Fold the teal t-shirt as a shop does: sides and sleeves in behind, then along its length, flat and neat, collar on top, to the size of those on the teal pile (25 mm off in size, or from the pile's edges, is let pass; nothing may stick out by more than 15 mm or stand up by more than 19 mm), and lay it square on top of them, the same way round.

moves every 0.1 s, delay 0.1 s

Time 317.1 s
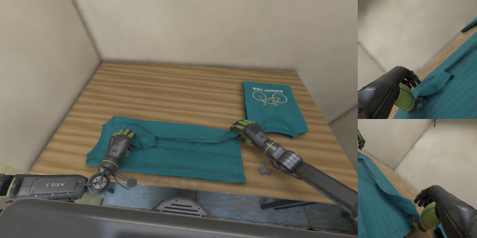C555 R566651335463574556459433562041t516518624i521575625m504573625r487576621l472576610e620596234 L447649326507574566476566429043t515483624i521424626m504426625r487426622l472424610e376587263 E506554

hold
Rt499499500
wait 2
Re502496503
L499498499
R501498499
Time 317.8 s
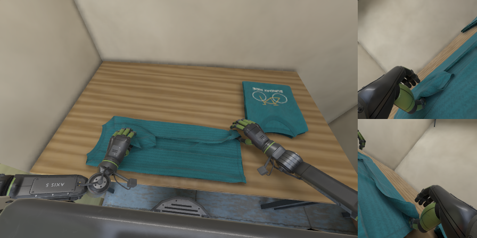C555 R566651335463574556459433562043t515518624i521576625m504576626r487576621l472578609e621595234 L447649326507574566476566429044t515482624i521424625m504424625r487424622l473422609e376587263 E506554

L500498498
R501498498 L500497497
R501497498 L500497497
R501496497 L500497496
R501497497 L499496495
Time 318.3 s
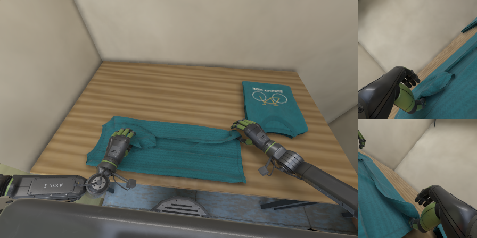C555 R567650334463574556459433562043t515517624i521576625m504576626r487576621l472578609e622594234 L447648325507574566476566429044t515482624i521424625m504424625r487424622l473422609e376586263 E506554

R502497497t500501500 L499496493499500500500
R503496495t500501500 L499496491498500500500
R504495493499500500500 L498495488497500500500
R504495492 L497495487497500500500
R505496491499500499500 L498494488497500500500
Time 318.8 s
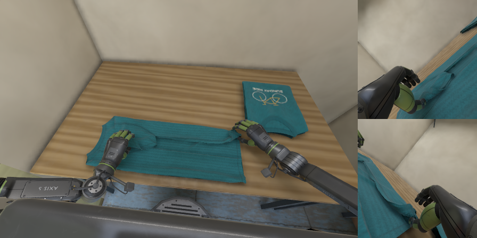C555 R568648332463575555459434562043t515518624i521576625m504576626r487576621l472578609e623592231 L446646321507577564476563426043t515482624i521424625m504424625r487424622l473422609e374583261 E506554

R506496490499500499500 L498492493496500500500
R506494491499499499500 L498489499495499500500
R506493492498500499500 L498486503494499500500
R505492494 L498483505493499500500
R504489495 L497482507492498500500
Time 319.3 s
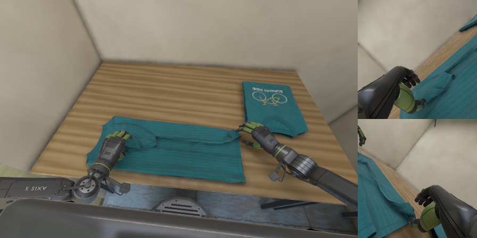C555 R571646327464577553458436564043t515518624i521576625m504576626r487576621l472578609e626586228 L445641319506582556477556420043t515482624i521424625m504424625r487424622l473422609e371576260 E506554

R504486496499501499500 L496482508492498499500
R503486496498501499500 L496483511491497499500
R503485497 L496484514490496500500
R504485498499501499500 L496485518489496500500
R505486500498501499500 L495485521489496500500
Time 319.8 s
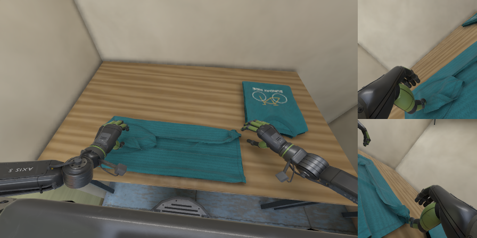C555 R573639325466578552458438566043t515518624i521576625m504576626r487576621l472578609e628581226 L444633324504590543482543412043t515482624i521424625m504424625r487424622l473422609e370570261 E506554

R504487501 L495486522490497500500
R503488502499500499500 L495488522491497499500
R503489502499501499500 L496490520492497499500
R503491502 L497491517493498500500
R503493502 L497493513495498500500
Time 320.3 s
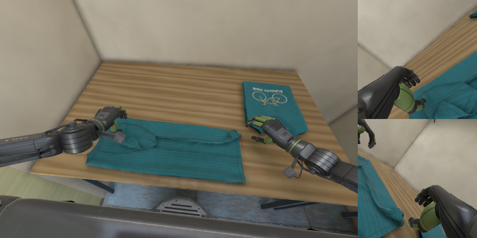C555 R576633326468580550458440568043t515518624i521576625m504576626r487576621l472578609e630574226 L441626336503597526488526404043t515482624i521424625m504424625r487424622l473422609e371567266 E506554

R502494501500500499500 L498494510497499500500
R501497500 L499497505498499500500
L499498501
hold
hold
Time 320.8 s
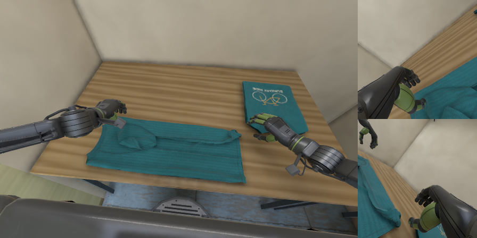C555 R577631327469581550457441568043t515518624i521576625m504576626r487576621l472578609e631573226 L440624339502598521490521403043t515482624i521424625m504424625r487424622l473422609e371568268 E506554

L500499499
R499498499499500501500
R499498500499501502500
R498497500498502505500
R496495500496503509500
R494493501494505513500
